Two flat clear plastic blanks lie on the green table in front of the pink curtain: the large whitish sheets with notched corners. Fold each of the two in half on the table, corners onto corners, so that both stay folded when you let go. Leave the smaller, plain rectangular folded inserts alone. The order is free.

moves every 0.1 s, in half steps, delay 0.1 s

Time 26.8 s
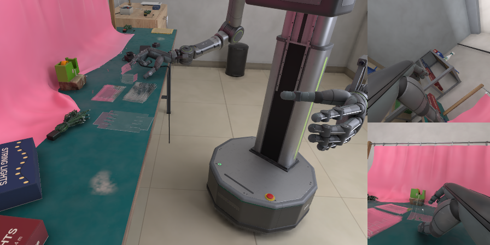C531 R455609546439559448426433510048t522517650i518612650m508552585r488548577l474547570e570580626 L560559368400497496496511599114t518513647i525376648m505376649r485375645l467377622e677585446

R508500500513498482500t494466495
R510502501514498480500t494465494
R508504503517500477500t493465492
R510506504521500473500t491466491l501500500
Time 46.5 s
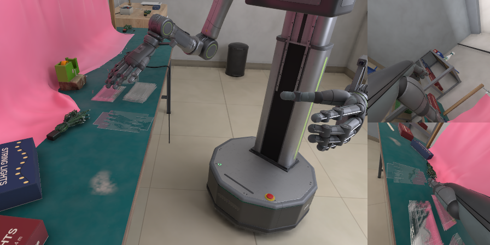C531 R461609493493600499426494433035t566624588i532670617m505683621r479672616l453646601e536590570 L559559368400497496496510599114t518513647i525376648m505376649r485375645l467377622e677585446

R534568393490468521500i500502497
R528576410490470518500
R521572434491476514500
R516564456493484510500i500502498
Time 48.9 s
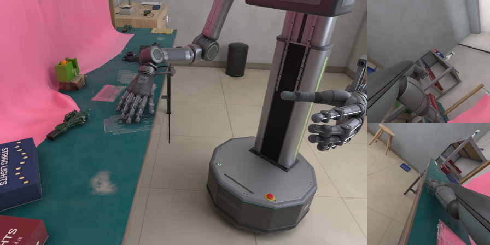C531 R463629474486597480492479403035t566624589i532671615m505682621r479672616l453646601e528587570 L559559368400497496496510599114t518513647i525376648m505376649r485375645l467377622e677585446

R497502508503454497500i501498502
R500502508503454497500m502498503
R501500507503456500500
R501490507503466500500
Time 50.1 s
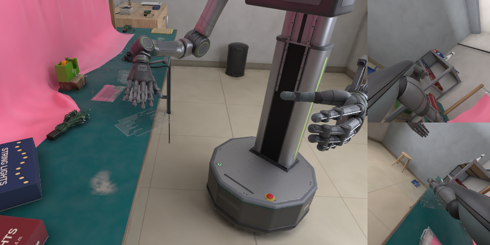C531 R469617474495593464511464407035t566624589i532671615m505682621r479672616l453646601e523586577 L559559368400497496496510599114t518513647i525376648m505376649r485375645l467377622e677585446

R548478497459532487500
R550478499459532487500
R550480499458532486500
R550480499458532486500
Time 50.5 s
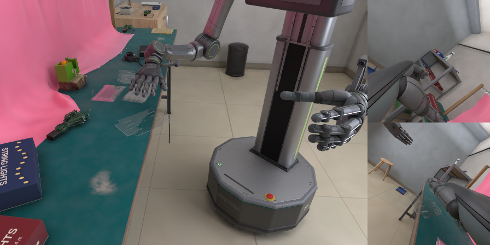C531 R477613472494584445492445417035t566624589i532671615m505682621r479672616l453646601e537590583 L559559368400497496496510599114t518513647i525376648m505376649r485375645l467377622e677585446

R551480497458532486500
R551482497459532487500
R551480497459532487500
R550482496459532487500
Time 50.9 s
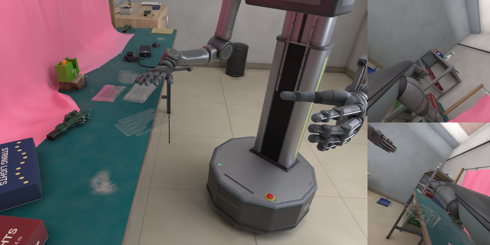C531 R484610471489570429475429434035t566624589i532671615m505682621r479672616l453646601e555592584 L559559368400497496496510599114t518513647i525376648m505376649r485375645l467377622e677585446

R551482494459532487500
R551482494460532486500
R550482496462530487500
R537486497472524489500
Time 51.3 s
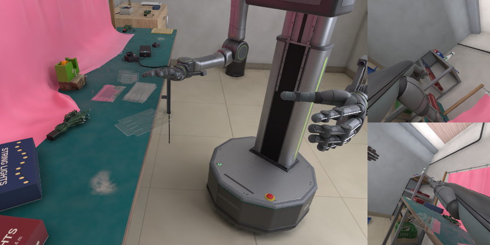C531 R492606469480555419460420456035t566624589i532671615m505682621r479672616l453646601e573592580 L559559368400497496496510599114t518513647i525376648m505376649r485375645l467377622e677585446

R521492499483514494500
hold
hold
hold
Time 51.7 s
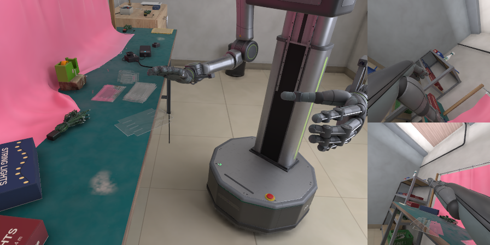C531 R494605469477549416455418464035t566624589i532671615m505682621r479672616l453646601e579592577 L560559368400497496496510599114t518513647i525376648m505376649r485375645l467377622e677585446

hold
hold
Rt510493504i498495506m500493507r500499501
Rt525468520i493482517m499452528r501481515l500493507
Rt520433542i490469525m500395514r505420525l505460522
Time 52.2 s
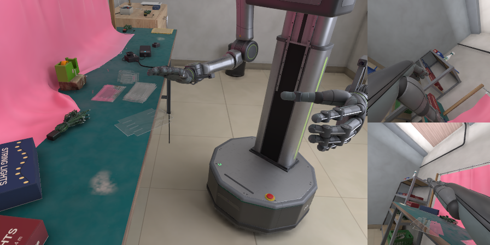C531 R494605469477549416455418464034t577615594i529665622m505668633r479668620l453645603e579592577 L560559368400497496496510599114t518513647i525376648m505376649r485375645l467377622e677585446

Rt484404553i489462524m502385469r508384488l517415507
Rt431394539i493470516m503423445r508403447l520411468
Rt438428518m502474457l511444452
Rt460463501l508484466
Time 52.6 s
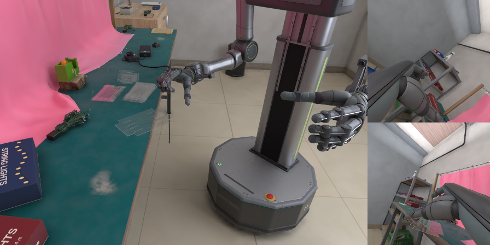C531 R494605469477549416455418464072t534500650i518626647m507553597r488548589l470546586e579592577 L560559368400497496496510599114t518513647i525376648m505376649r485375645l467377622e677585446

Rt489487497m500499493r500499492l504500486
Rt491495498m500500495r500501495l502501494
Rl501501496
R499502501t496501500i500493501m500500498
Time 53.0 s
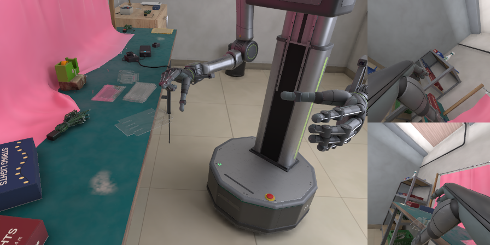C531 R494605469477549416455418464083t519487647i518624648m507552589r488548579l475546572e579592577 L560559368400497496496510599114t518513647i525376648m505376649r485375645l467377622e677585446

R496520499501500501500t499505501i500490501
R493540493503500503500t500508501i500488501
R489556489504500504500t500510501i500490501
R484558484t500510500i500490500
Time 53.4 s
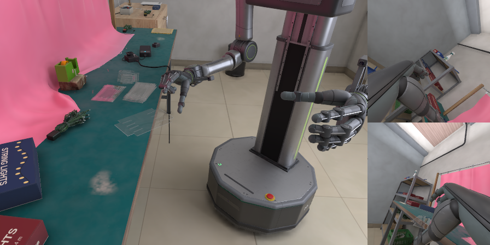C531 R493610468476550417456418463068t518495648i518610649m507552588r488548579l475546571e577592576 L560559368400497496496510599114t518513647i525376648m505376649r485375645l467377622e677585446

R480548480504500501500t500511500i500489500
R475534477t500511500i500489500
R470518476t500511500i500489500
R470508476501502501500t500511500i500489500
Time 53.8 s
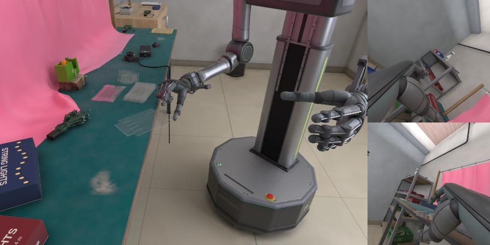C531 R490616464476551417457418462048t518509648i518597649m507552588r488548579l475546571e572592574 L559559368400497496496510599114t518513647i525376648m505376649r485375645l467377622e677585446

R473500479t500511500i500489500
R477498480t500510500i500489500
R484496487500500500500t500510500i500489500
Rt500510500i500495500
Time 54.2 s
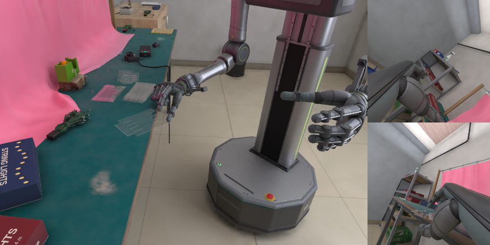C531 R486616461475551418457418462028t518522648i518583649m507552588r488548579l475546571e567593571 L559559368400497496496510599114t518513647i525376648m505376649r485375645l467377622e677585446

Rt500510500i500494500
Rt500510500i500495500
Rt500508498i501488497m500500499r500500498l500500499
Rt499500500i500498500m500500501r500500499
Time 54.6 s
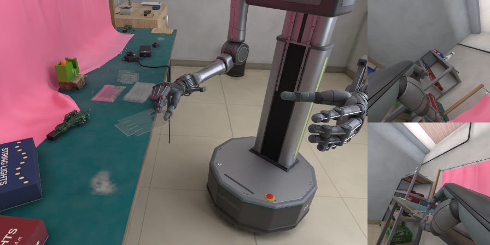C531 R485616461475551418457418462012t518534648i519575649m507552588r488548579l474546571e567593571 L560559368400497496496510599114t518513647i525376648m505376649r485375645l467377622e677585446

Rt499500500i499501500m500500501
Rt500505499i500497499m500500499
R500498503t502521494i503480493m500500496r500501497l501501497
R499498504t500501501i499502501m500501500r500500501l501500501
Rt500495502m500500502
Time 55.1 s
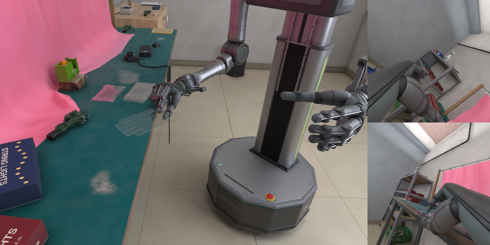C531 R485616460475551418457418462000t519545645i520563645m507552586r488548576l475547569e567593571 L560559368400497496496510599114t518513647i525376648m505376649r485375645l467377622e677585446

Rt499489503i498513504l500500502
Rt500496501
hold
hold
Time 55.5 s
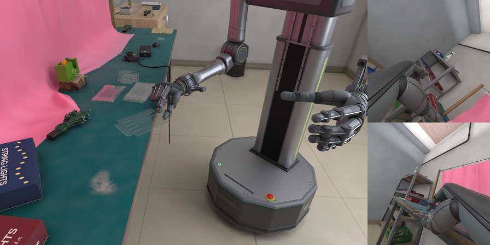C531 R485616461475551418457418462011t518535648i518576650m507552589r488548579l475547571e566593571 L560559368400497496496510599114t518513647i525376648m505376649r485375645l467377622e677585446

Rt500506500i500495500
Rt500507500i500494500
Rt500507500i501493500
Rt500506500i501493500
Rt500505500i501493500
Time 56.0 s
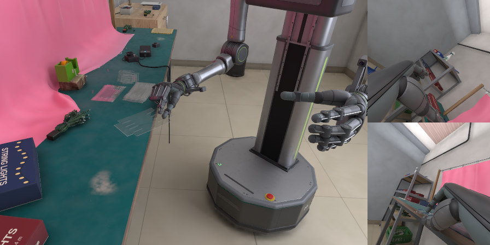C531 R485616461475551418457418462000t518543648i519569650m507552589r488548579l475547571e566593571 L559559368400497496496510599114t518513647i525376648m505376649r485375645l467377622e677585446

Rt500505500i501493500
Rt500506500i501493499
Rt500506499i501493498
Rt500507499
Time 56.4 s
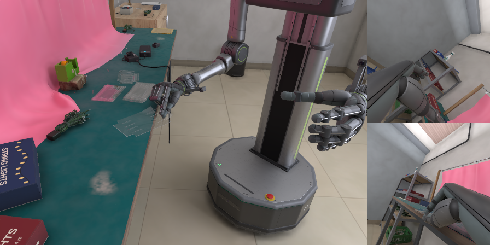C531 R485616461475551418457418462000t518547649i519564650m507552589r488548579l475547571e566593571 L559559368400497496496510599114t518513647i525376648m505376649r485375645l467377622e677585446

Rt500505499i501495499
Rt500509497i501491497m500500498r500500498l500500498
Rt501510497i502489497m500500496r500500496l501500497
R500488503497500494500
R499468501493500482500m500500496r500500496l501501497
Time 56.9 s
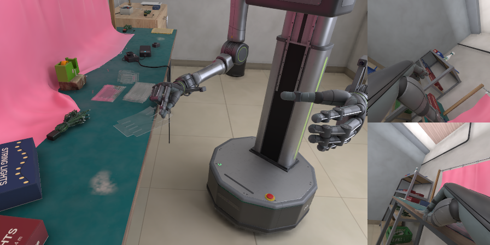C531 R485616461476551418457418462000t518547649i520564650m507552585r488548576l475547568e567593571 L559559368400497496496510599114t518513647i525376648m505376649r485375645l467377622e677585446

R497452503493498473500i501490497m500500496r500500497l500500497
R494446500496498473500m500500496r500500497l500500497
R492448500501498476500m500500496r500500497l500500497
R489450500504498479500m500500496r500501497
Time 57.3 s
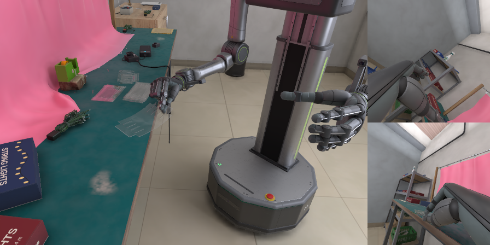C531 R485609460483552416446424463000t518546649i519563650m507552580r489548572l475547565e567593572 L560559368400497496496510599114t518513647i525376648m505376649r485375645l467377622e677585446

R489452500509498480500l500501498
R487454499511496483500m500501498r499501498
R487454499513496484500r499501498l500501499
R486456497516496484500m500501499r499502499l500501499
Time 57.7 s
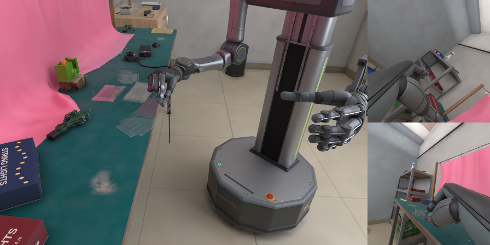C531 R483602460490558419440431458000t518546649i519563650m507553577r488549569l474548563e564593572 L560559368400497496496510599114t518513647i525376648m505376649r485375645l467377622e677585446

R486456497517496483500r500502499
R480448494520496480500
R476438493526496477500
R467428490530494473500
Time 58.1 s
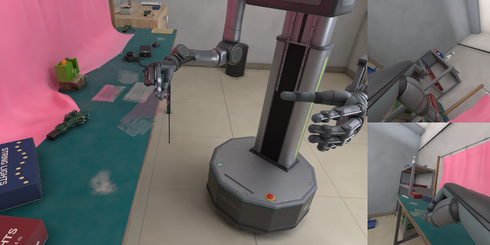C531 R481595459499566425436442450000t518546649i519564650m507553577r488550568l474549562e557593570 L560559368400497496496510599114t518513647i525376648m505376649r485375645l467377622e677585446

R460422489537494469500
R456420487540496466500
R453420484540496466500
R453426484541496468500
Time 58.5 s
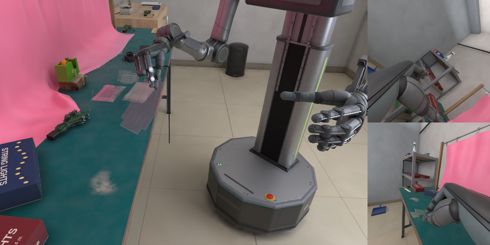C531 R476584457514578439429465439000t518547649i519564650m507553577r488550568l474549562e536589564 L559559368400497496496510599114t518513647i525376648m505376649r485375645l467377622e677585446

R452436483541498468500
R452448483542498466500
R453458482542500466500
R453466482542500466500
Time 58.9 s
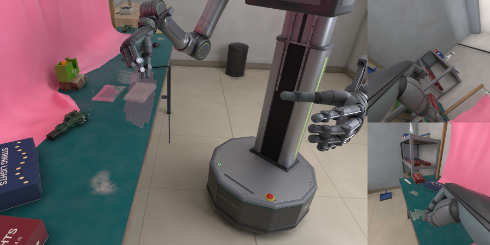C531 R469576455529586458426492433000t518547649i519564650m507553577r488550568l474549562e513580554 L559559368400497496496510599114t518513647i525376648m505376649r485375645l467377622e677585446

R455472483544500468500
R455480483542500469500
R458490483542500469500
R459498484541500468500
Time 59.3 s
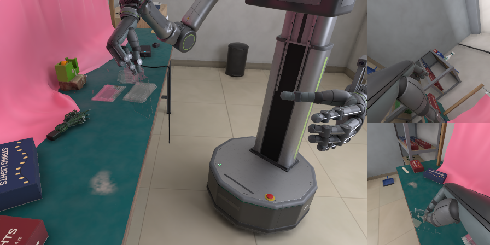C531 R463573452545587478427520434000t518547649i519564650m507553577r488550568l474549562e498567543 L559559368400497496496510599114t518513647i525376648m505376649r485375645l467377622e677585446

R459504484541500468500
R466504486535500473500
R480502491523500483500
R492500497
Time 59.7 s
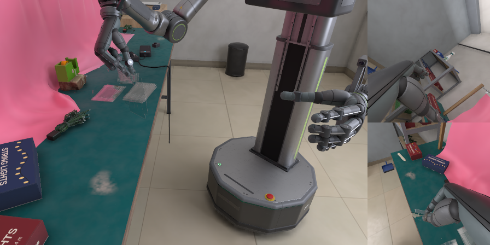C531 R458574451558581494433544441000t518547649i519564650m507553577r488550568l474549562e489555533 L559559368400497496496510599114t518513647i525376648m505376649r485375645l467377622e677585446

hold
R500498503
hold
hold
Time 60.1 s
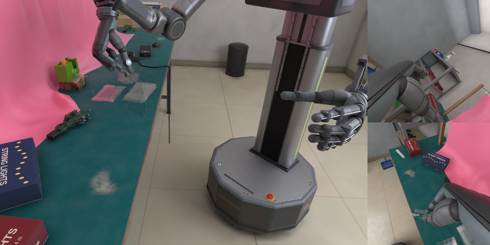C531 R457574451559581495433545441000t518547649i519564650m507553577r488550568l474549562e489554532 L559559368400497496496510599114t518513647i525376648m505376649r485375645l467377622e677585446

hold
hold
hold
hold
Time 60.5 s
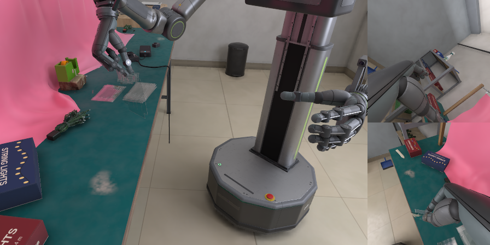C531 R457574450559581495433545441000t518547649i519564650m507553577r488550568l474549562e489554532 L559559368400497496496510599114t518513647i525376648m505376649r485375645l467377622e677585446

hold
hold
R492508491
R483518480
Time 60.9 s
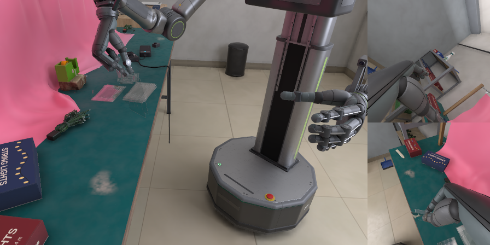C531 R457574450559581495433545441000t518547649i519564650m507553577r488550568l474549562e489554532 L559559368400497496496510599114t518513647i525376648m505376649r485375645l467377622e677585446

R476524470
R473526467499500501500
R473522467496500504500
R476518470494500506500
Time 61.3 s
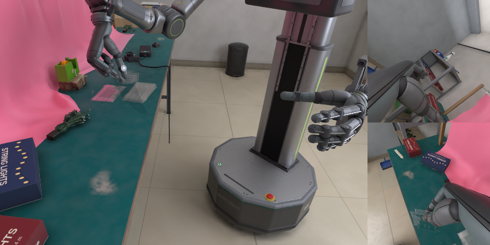C531 R453579445559581495433545441000t518547649i519564650m507553577r488550568l474549562e488551528 L559559368400497496496510599114t518513647i525376648m505376649r485375645l467377622e677585446

R477512472491500508500
R480508475487500510500
R487506484480500517500
R494504494473500521500
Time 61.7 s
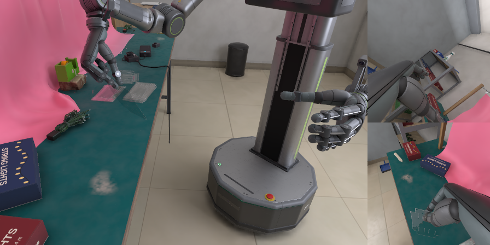C531 R450580440555583491431538438000t518547649i519564650m507553577r488550568l474549562e488550527 L559559368400497496496510599114t518513647i525376648m505376649r485375645l467377622e677585446

R503504506467502527500
R507500513463502528500
R511502517462500530500
R513502518460500531500
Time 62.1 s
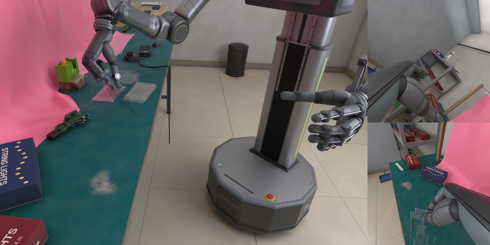C531 R449581441542587475427516434000t518547649i519564650m507553577r488550568l474549562e494561536 L559559368400497496496510599114t518513647i525376648m505376649r485375645l467377622e677585446

R514504517460500531500
R516504518460500531500
R517506520459500530500
R517508520459500530500
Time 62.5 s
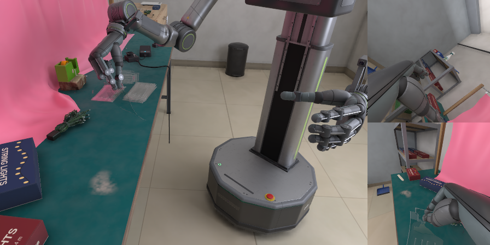C531 R451582442527586457427490433000t518547649i519564650m507553577r488550568l474549562e503571546 L559559368400497496496510599114t518513647i525376648m505376649r485375645l467377622e677585446

R518510521459500530500
R516512521460500531500
R517514523460500531500
R516518521460500531500
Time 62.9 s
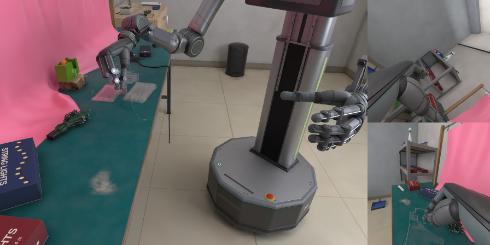C531 R453584444514579440431464437000t518547649i519564650m507553577r488550568l474549562e513580556 L559559368400497496496510599114t518513647i525376648m505376649r485375645l467377622e677585446

R518520521460500531500
R516520521462500530500
R510516516472502520500
R504510510483502511500
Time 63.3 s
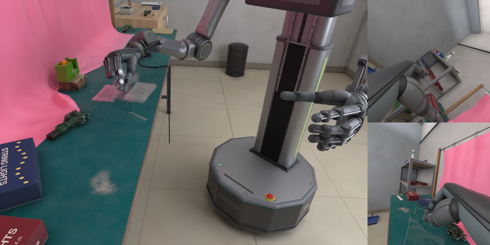C531 R454586446503567426438442446000t518547649i519564650m507553577r488550568l474549562e523585563 L559559368400497496496510599114t518513647i525376648m505376649r485375645l467377622e677585446

hold
hold
hold
hold
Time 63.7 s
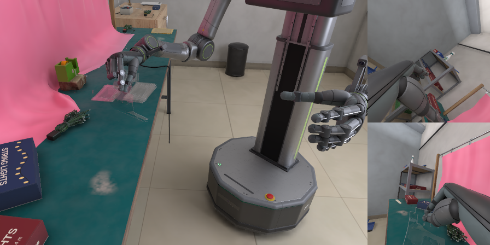C531 R454587447501564424439440449000t518547649i519564650m507553577r488550568l474549562e524586563 L559559368400497496496510599114t518513647i525376648m505376649r485375645l467377622e677585446

R514498517493500504500
R527498533489500508500
R538502547484500513500
R542502551483500514500
R542506554483500514500
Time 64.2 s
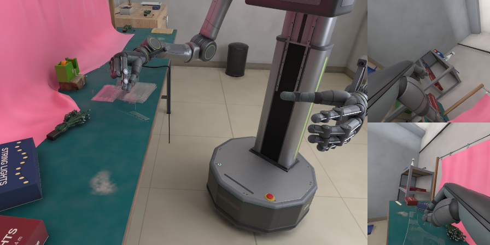C531 R458587451498560420442434452000t518546649i519563650m507553577r488550568l474549562e530588569 L559559368400497496496510599114t518513647i525376648m505376649r485375645l467377622e677585446

R541508552483500511500
R541512552484500510500
R541514550484500510500
R538522547487498510500
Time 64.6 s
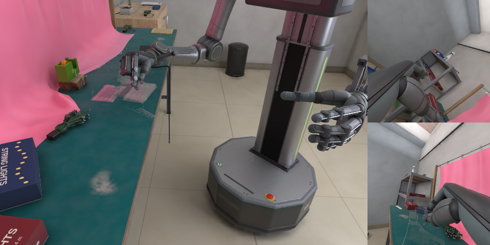C531 R464588459494553415446427458000t518546649i519563650m507553577r488550568l474549562e539590576 L559559368400497496496510599114t518513647i525376648m505376649r485375645l467377622e677585446

R532530541489498508500
R523542531490500507500
R514548520
R501552504
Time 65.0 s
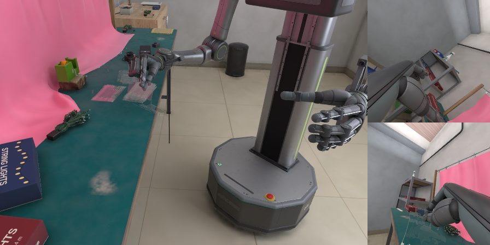C531 R469593464492548412450422462000t518546649i519563650m507553577r488550568l474549562e545591580 L559559368400497496496510599114t518513647i525376648m505376649r485375645l467377622e677585446

R493552490
R482550479
R477546472501500499500
R476542470504500499500
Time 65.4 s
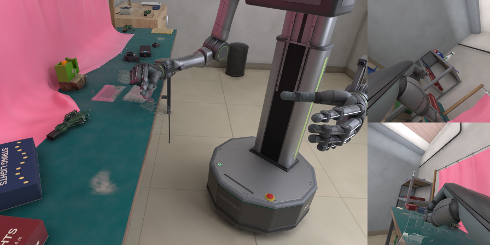C531 R468601463492546412450421463000t518546649i519563650m507553577r488550568l474549562e543591577 L559559368400497496496510599114t518513647i525376648m505376649r485375645l467377622e677585446

R479538473507500496500
R482534479510500493500
R486532483513500490500
R490522490
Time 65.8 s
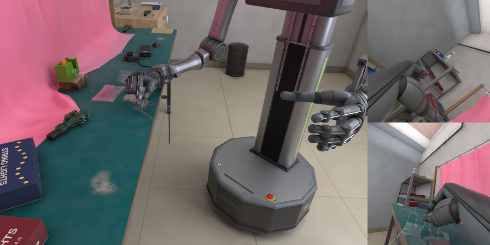C531 R464607459493550413448424461000t518546649i519563650m507553577r488550568l474549562e539590572 L559559368400497496496510599114t518513647i525376648m505376649r485375645l467377622e677585446

hold
hold
R500500500
hold
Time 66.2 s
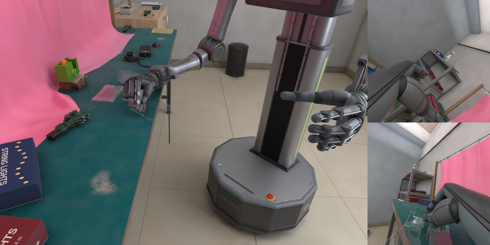C531 R463610458494553415446427458000t518546649i519563650m507553577r488550568l474549562e538590572 L559559368400497496496510599114t518513647i525376648m505376649r485375645l467377622e677585446

hold
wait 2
R506498503510498499500t500506498i501495499m500500501r500500501l500500501
R507496504517498497500t500483502i499518503m500499505r500499502l501498503
R508496506524498496500t500459501i498538502m500498509r500498508l500499503
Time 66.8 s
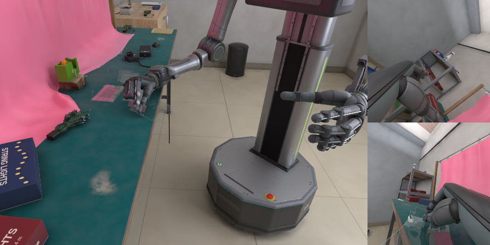C531 R464610457495555416446428456000t518546649i520563650m507553577r488550569l474549563e538590572 L559559368400497496496510599114t518513647i525376648m505376649r485375645l467377622e677585446

R508494506527498496500t500454499i498544500m500498509r500499505l501498506
R507492507530498496500t500465497i499533498m500500507l501499505
R507496510533498496500t499469496i500523496m500500503r500500502l501499505
R506498511535498496500t497469495i500515496m500501501r500500502l500500502
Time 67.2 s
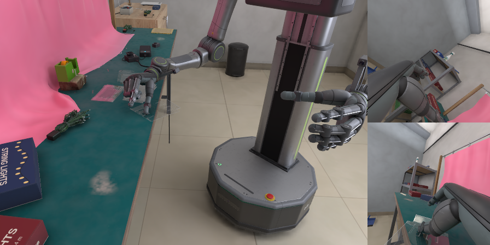C531 R465608458497566425446436446044t521516650i518603653m507551588r488549575l475547569e538590572 L560559368400497496496510599114t518513647i525376648m505376649r485375645l467377622e677585446

R506498511541498496500t496469494i500511497r500500502l500500502
R507500513545498494500t494470493i500506497r500500502
R508504514550498493500t495472494i500505498
R508506514551500492500t493477494r500499501
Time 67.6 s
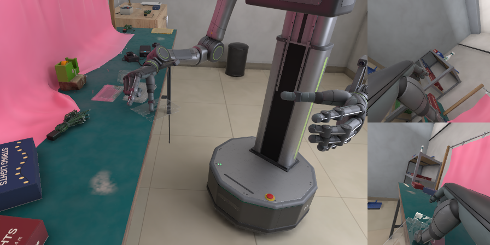C531 R466608459500580440445450433068t522496647i518613651m507552588r488549577l474547571e536590570 L560559368400497496496510599114t518513647i525376648m505376649r485375645l467377622e677585446

R507508516552498493500r500499501
R507508513551498494500t493490496
R507506513548498494500t496499499
R507500510548498494500t501513504
